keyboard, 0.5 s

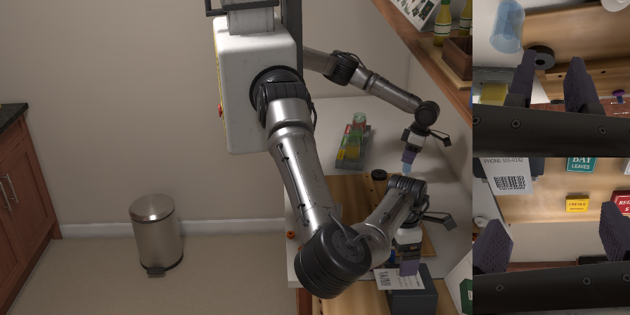R 315 795 895, 0 100 0, 8 0 -100, 94. L 530 905 1523, -28 96 2, -37 -8 -93, 32. Base. Camera 1861, -4 49 87, 100 8 0

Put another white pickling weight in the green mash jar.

L> d16 f48 s75 j3
